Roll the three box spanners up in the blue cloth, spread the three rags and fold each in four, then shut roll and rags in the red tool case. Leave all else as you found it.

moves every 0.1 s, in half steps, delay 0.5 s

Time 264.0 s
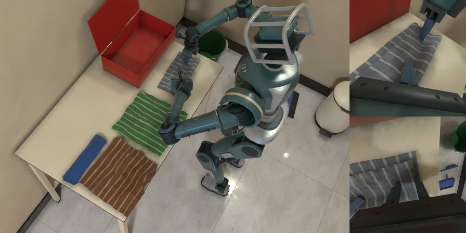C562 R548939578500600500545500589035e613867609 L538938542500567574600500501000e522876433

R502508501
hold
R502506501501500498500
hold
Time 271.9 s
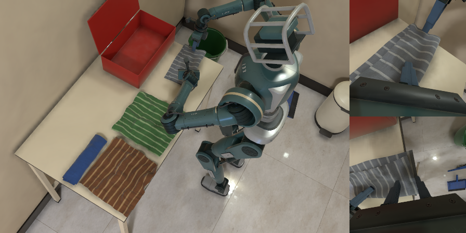C562 R559933596488597478545525586040e635863618 L547938557500567574600500501000e524882448

R510498518470502516500
R511500517470502516500
R507504514467502517500
R505510510467500517500
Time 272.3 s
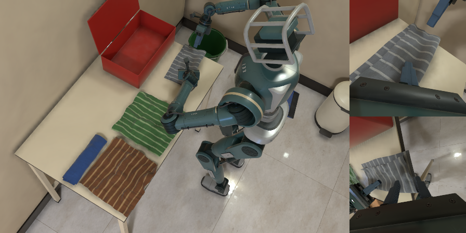C562 R561932600477587456542550576043e644864619 L547938557500567574600500501000e524882448

R504514505470500516500
R501518503470500516500
R501520503469500515500
R501522503469500515500
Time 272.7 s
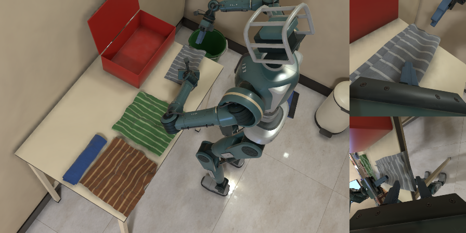C562 R563932604465570438535571561043e649868618 L547938557500567574600500501000e524882448

R502520504470500516500
R502518504473500516500
R501512503482502510500
R500504500
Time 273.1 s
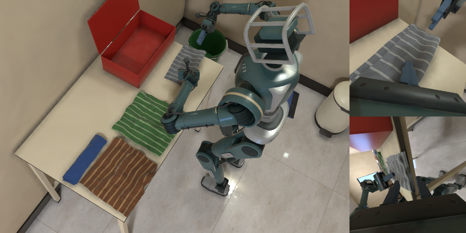C562 R564935605457548424524587542043e647875614 L547938557499567574600500501000e524882448

R500500500500500500500
hold
R500500500
hold
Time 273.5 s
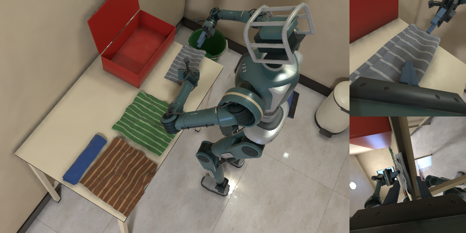C562 R564939606453525416513597522043e637885608 L547938557499567574600500501000e524882448

hold
hold
hold
R493500486
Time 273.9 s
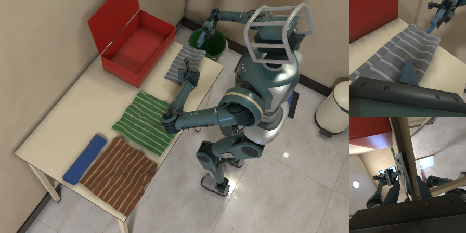C562 R564939606452524416512597521043e635886607 L547938557500567574600500501000e524882448

R485498471
R484498466
R485498469
R486500474
R489500481
R492500483
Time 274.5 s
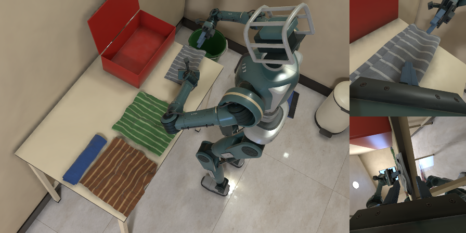C562 R564939605452524416512597521043e636886607 L547938557500567574600500501000e524882448

R493502486
R495502492
hold
hold
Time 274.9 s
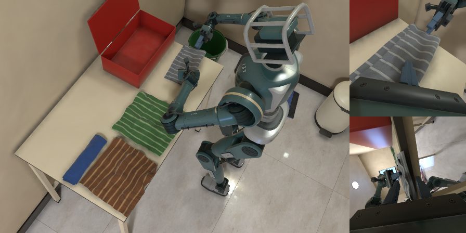C562 R560939598452525416512597521043e638887607 L547938557500567574600500501000e524882448

hold
R500500500500500500483
hold
hold
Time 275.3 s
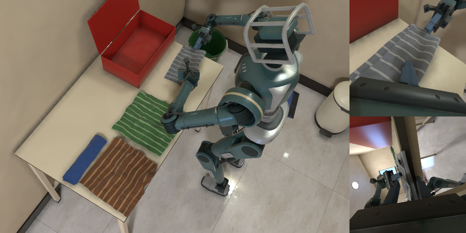C562 R559939595452524416513597521043e639887607 L547938557500567574600500501000e524882448

hold
R500500500500500500486
hold
hold
hold
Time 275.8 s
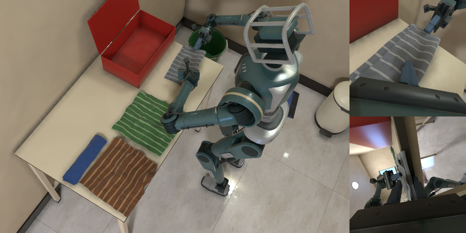C562 R559939595452524416513597521027e639887607 L547938557500567574600500501000e524882448

R500500500500500500494
R500500500500500500494
hold
hold
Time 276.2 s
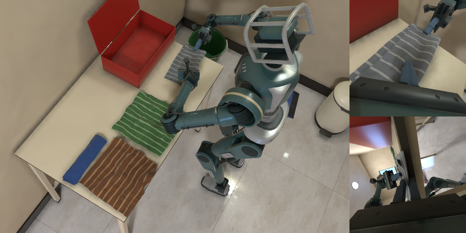C562 R559939595452524416513597521012e639887607 L547938557500567574600500501000e524882448

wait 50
R498484496513500494500e519476522
R496468495524498489500e535452535
R495460492528498487500 L500500500
R497464491529500485500
R496464488527500484500
